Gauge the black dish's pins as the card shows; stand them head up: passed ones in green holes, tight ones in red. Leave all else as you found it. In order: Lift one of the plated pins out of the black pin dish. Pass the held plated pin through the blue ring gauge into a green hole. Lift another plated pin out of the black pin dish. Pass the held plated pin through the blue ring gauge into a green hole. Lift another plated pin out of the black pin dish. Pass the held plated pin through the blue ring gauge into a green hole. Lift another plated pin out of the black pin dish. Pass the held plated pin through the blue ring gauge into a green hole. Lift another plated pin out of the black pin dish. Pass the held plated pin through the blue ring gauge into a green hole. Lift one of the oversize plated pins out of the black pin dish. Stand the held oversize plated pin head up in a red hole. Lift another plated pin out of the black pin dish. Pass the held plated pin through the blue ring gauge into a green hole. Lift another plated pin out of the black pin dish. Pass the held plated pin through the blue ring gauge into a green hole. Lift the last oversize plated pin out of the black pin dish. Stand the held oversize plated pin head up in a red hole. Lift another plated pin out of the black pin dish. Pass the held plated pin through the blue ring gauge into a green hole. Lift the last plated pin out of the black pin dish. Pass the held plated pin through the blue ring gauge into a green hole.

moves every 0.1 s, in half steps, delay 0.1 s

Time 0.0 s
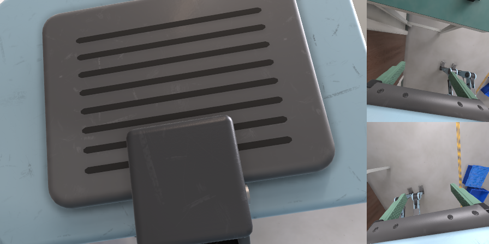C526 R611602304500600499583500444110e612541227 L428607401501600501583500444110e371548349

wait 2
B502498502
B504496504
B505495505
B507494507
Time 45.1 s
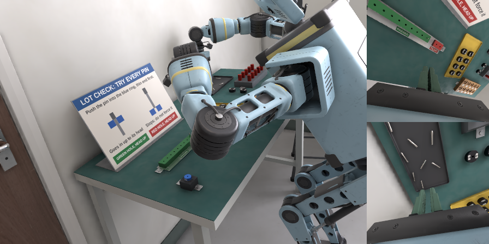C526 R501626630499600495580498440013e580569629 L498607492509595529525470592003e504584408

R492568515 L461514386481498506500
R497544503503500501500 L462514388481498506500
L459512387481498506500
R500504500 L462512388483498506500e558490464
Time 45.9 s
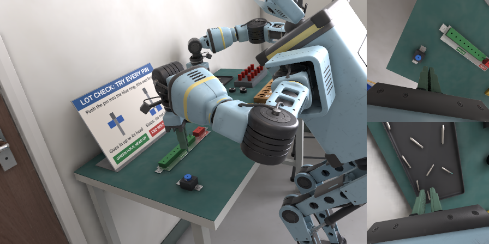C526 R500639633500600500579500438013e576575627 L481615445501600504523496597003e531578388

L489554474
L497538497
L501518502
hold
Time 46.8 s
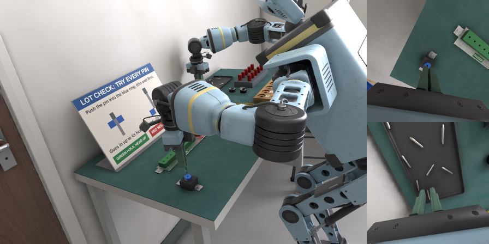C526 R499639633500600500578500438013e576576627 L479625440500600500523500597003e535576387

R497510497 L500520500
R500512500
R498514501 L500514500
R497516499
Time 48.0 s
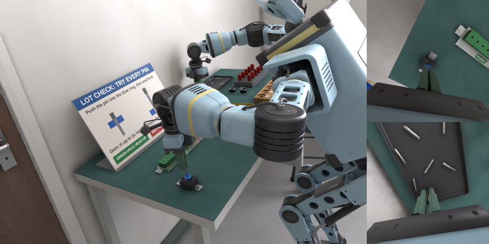C526 R498644631500600500578500438004e574579625 L479627440500600500523500597003e536576387

L503500501
L500506500
L500512500
L500512500
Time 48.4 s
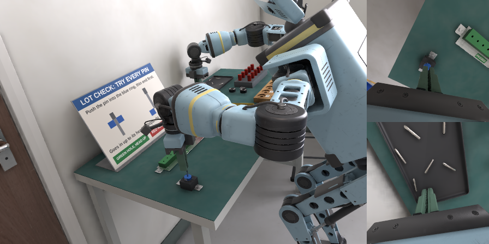C526 R498644631500600500578500438003e574579626 L480628440500600500523500597003e536576386

hold
L500502500
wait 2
R500480500 L500516500
R500460500 L498528501
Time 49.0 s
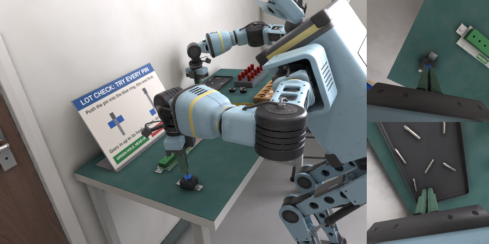C526 R498644631500600500578500438003e574579626 L480629440500600500523500597003e536576386

R502438499 L497528499
R502430499 L499518498
R500434500e498462492 L500508500
R499450498 Le498506501
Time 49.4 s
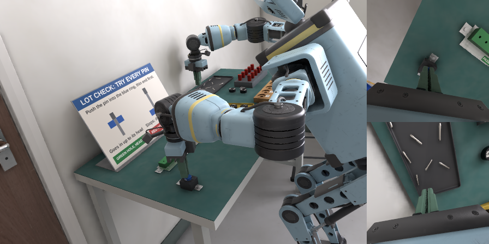C526 R498632631499600500578500438003e575573626 L480634439500600500523500597003e536576387

R499474498
hold
hold
R500500500
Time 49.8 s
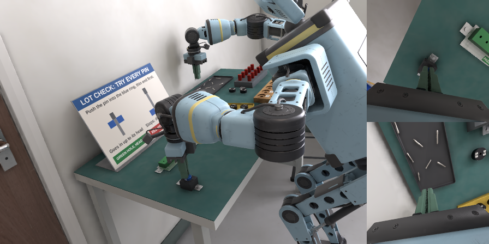C526 R498625631500600500578500438003e575569625 L479634440500600500523500597003e536576386

R500500500
L500502500
L500504500
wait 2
L500492500
L500478500
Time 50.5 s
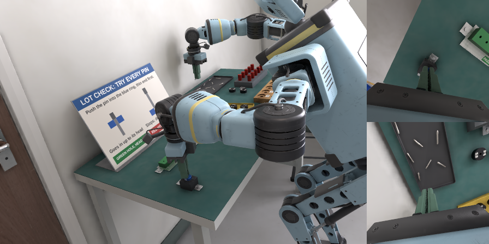C526 R498625631500600500578500438003e575569625 L480634439500600500523500597003e536576386

L500466500
L500460500
L500456500
L500456506
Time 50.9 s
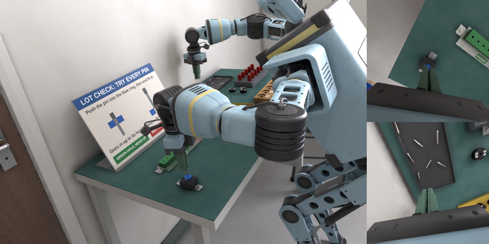C526 R498625631500600500578500438003e575569625 L480627439500600500523500597003e536576386

L500472538500496500500
L499488574500494500500
L497498602500492500500
L497498614500490500500
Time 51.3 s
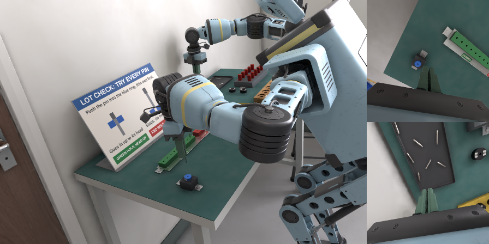C526 R498625631500600500578500438003e575569625 L479622450500600500520500598003e529578389

L499498620500490500500
L496498619500490500500
L496498619500490500500e409526588
L499498620500490500500
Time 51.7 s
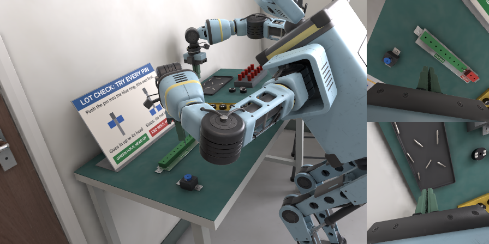C526 R498625631500600500578500438003e575569625 L479621476500600500512500599003e508585404

L499504614501490502500
L498516604500492500500
L498532564
L500542525501498502500
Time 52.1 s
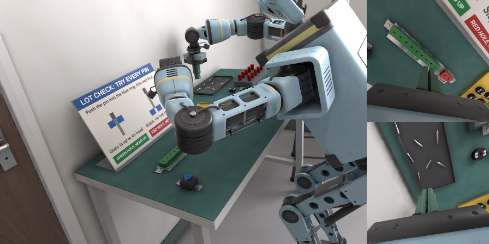C526 R498625631500600500578500438003e575569625 L479623499501600499506501600003e493589425

L501530502503498501500
hold
hold
hold
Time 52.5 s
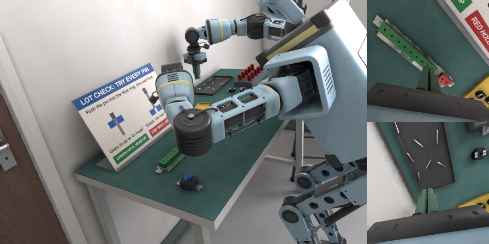C526 R498625631500600500578500438003e575570625 L479628500500600500505500600003e492592426

L499512498
L499524498
L500524500
L500518500
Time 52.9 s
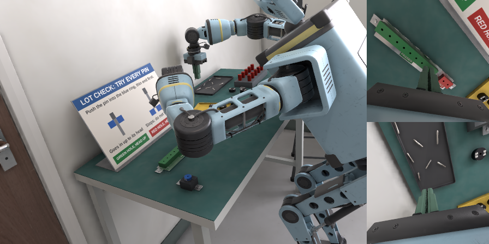C526 R498625631500600500578500438003e575570625 L479631500500600500505500600003e492592426

L500510500
hold
hold
L500508500
L500516500500500500510
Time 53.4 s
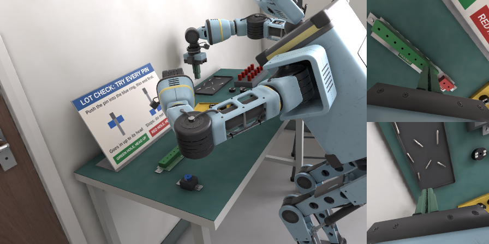C526 R498625631500600500578500438003e575570625 L479633500500600500505500600003e493593426

L500514500500500500509
hold
hold
R503498495498500501500 L500496500
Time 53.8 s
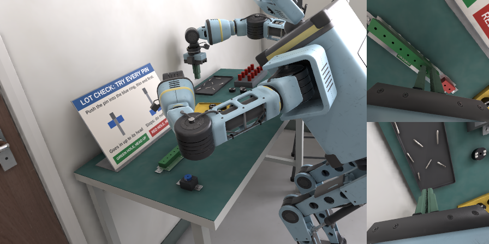C526 R498625631500600500578500438003e575570625 L479636500500600500505500600012e493594425

R514492472489496504500 L500478500
R526482445477490507500 L503456501
R539474420468486512500e556490549 L507434508502502499500
R549468404463484514500e565496552 L515422520506504498500
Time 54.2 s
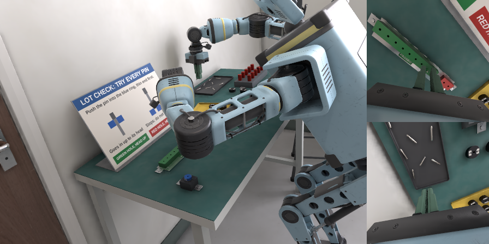C526 R501623625497600492580498440003e579569629 L479631500500600500505500600012e492593426

R553464397459482517500e565506551 L534428546515506495500
R553466397459482517500e563516545 L553444571525510492500
R551466397460484519500e557522538 L561454585531512492500
R550464395458484520500e555526533 L564456588533512491500
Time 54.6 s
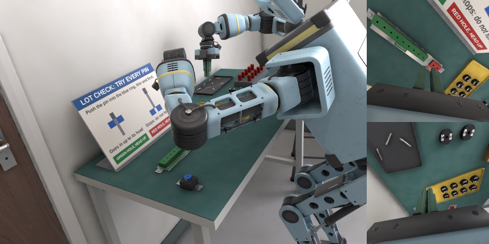C526 R511616604487593464588494452003e593569639 L486616510504599511510489599012e489589432

R551462397459484522500 L566456588531512492500
R549462398461484523500 L564456588532512494500
R541476400465486522500 L564456588532512494500e486498547
R530492404470490518500 L564456588534510493500
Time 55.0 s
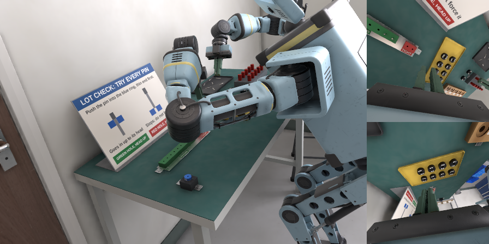C526 R522608582479576438593496464003e603575646 L500606529511594533517465592012e486589442

R513510429482494510500 L564454588534510495500
R498520456 L562460587532510496500
R493516479498500501500 L555482585528508495500
L547508581520506498500
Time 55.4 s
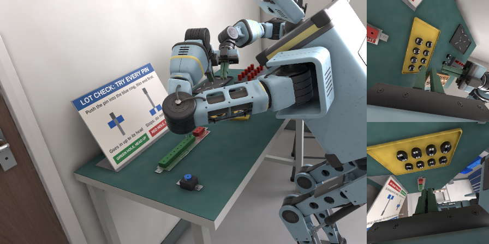C526 R525609566476564427595500469003e603581646 L514597548517583554523444580012e484589454

R500500500 L532524559512504498500
L516528537
L505520515
hold
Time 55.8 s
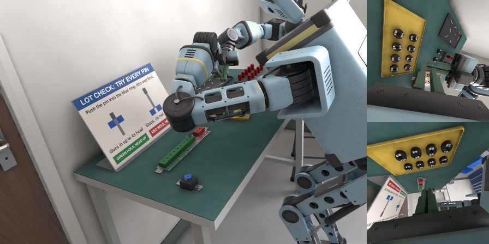C526 R525610565476564427595500468003e603582646 L521600561521577561524436573012e483594464

hold
hold
L500512506
L502520512499500503500
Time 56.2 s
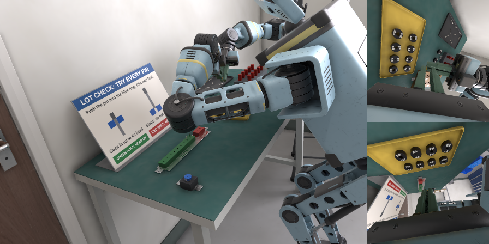C526 R525610565476564427595500468003e603582646 L522601562520577561524436573012e484594465

L504518511
L502508508
hold
hold
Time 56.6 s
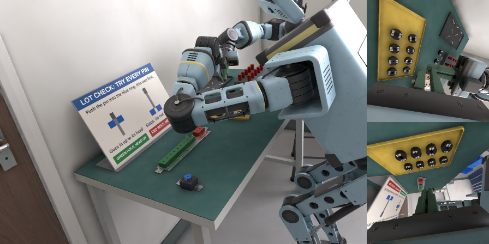C526 R525610565476564427595500468003e603582646 L522604564520577560525436573012e484596466

L500500500500500500488
hold
hold
hold
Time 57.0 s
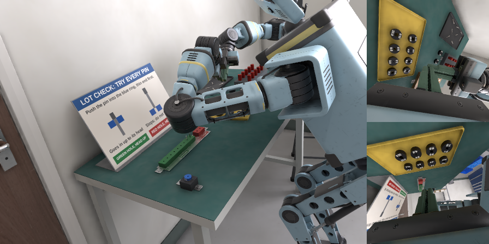C526 R525610565476564427595500468003e603582646 L522604564520577560525436573003e484596467

hold
hold
R500500500500500500510
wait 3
R502494512504496505500 L496490487e498488486
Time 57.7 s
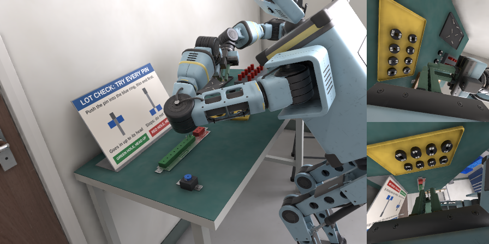C526 R525610565476564427595500468013e603582646 L522604564520577560525436573003e484596467

R507482535508488512500 L488472462498500501500e498476467
R505482549519472525500 L478470433492498501500
R500498551530454541500 L470488407486498502500
R495514548539440548500e493500498 L463508392484500503500
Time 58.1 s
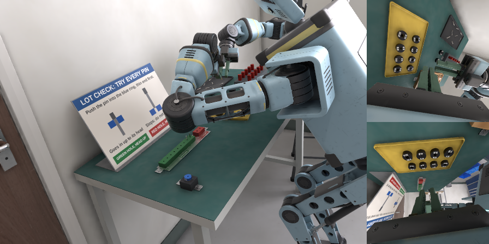C526 R526607572476567429597512479013e605581647 L520600556519579559524438575003e483592460

R491516549540434552500e491500497 L461514386482500504500
R493516549539430550500e492498496 L463514386480498504500
R493516549538430546500 L463514386480498504500
R492516547538428545500 L461516386480498504500
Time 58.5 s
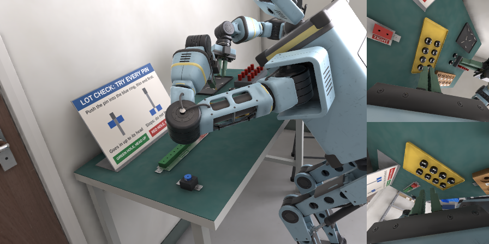C526 R524610582480578440584545531013e604581646 L511602532516586549525448582003e487590439

R492518547536424541500 L461518386480498504500
R493516549536422539500 L461514386480498504500
R493516549534420535500 L461514386480498504500
R492516547533420531500e483494493 L461514386480498504500
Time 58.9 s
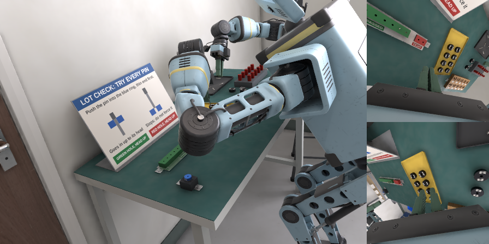C526 R523614593484587452536550579013e602583645 L503605508512592537525461589003e497587417

R493516549535418529500e486490494 L461514386481498506500
R493514549534416527500e490494495 L463512386481498506500
R493512549531414524500e487496494 L462510388481498506500
R493514549529414518500e485496492 L462512388480498504500
